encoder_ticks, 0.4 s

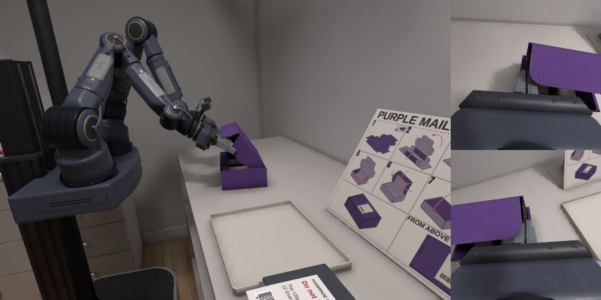R joints -72 70 -65 129 -3 -26 56, 505 -126 140, 81 -14 -57, -18 -98 -3, 2. L joints -39 45 -25 124 21 -36 -8, 531 75 138, 82 -9 -57, -9 -100 3, 2. Torso joints 510. Base. Camera 355 -976 387, 14 95 -28, 98 -17 -8
1228,2848,1311,3512,2014,1747,2683,2,1599,2564,1766,3458,2293,1636,1953,2,510,0,0,2048

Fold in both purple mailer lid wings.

1231,2842,1314,3510,2007,1755,2682,1,1597,2562,1764,3457,2296,1641,1950,16,510,0,0,2048
